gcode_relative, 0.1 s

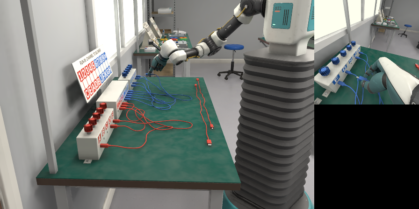R 333 -616 112, 37 -37 -85, -70 -71 0, 1, tips 16 35 125, 16 57 126, 7 45 63, -10 43 56, -22 42 51. Base. Camera 1351 604 507, -62 -70 -35, -75 66 -1

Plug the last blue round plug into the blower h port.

G91 G1 X0.0 Y0.0 Z0.0 A0.0 B0.0 C0.0 S0.2
M100 (base) -1.0 -7.7 0.0
